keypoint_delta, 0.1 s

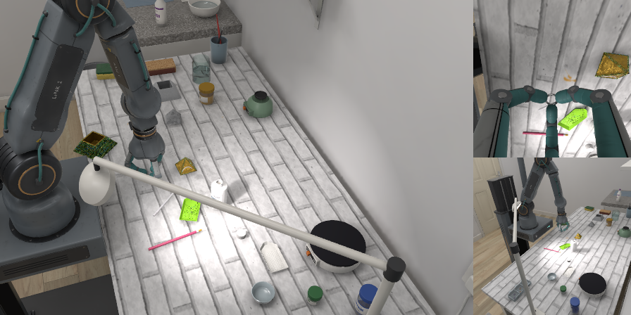R -205 936 925, 1 100 -1, 100 -1 3, 15, tips 0 -17 132, 13 7 132, -13 7 132. Camera 1003, 3 68 73, 100 -4 0

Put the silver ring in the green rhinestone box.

R450494547513499504484500499t500503498i494497496m506496496
